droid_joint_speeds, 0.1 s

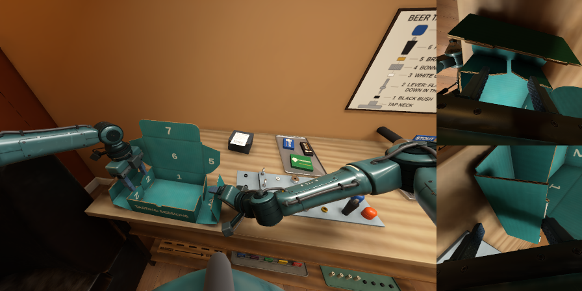R joints 86 33 -118 125 15 -52 147, 424 -14 56, 58 47 -67, 14 75 65, 90. L joints 99 56 -114 93 100 -71 -67, 483 306 80, 0 -10 -99, 98 -18 2, 66. Torso joints 369. Base. Camera 114 0 513, 81 0 -59, 0 -100 0

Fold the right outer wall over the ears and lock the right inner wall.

[0.00, 0.00, 0.00, 0.00, 0.00, 0.00, 0.00, 0.18, 0.00, 0.00, 0.00, 0.00, 0.00, 0.00, 0.00, 0.40, 0.000, 0.000, 0.000, 0.00]
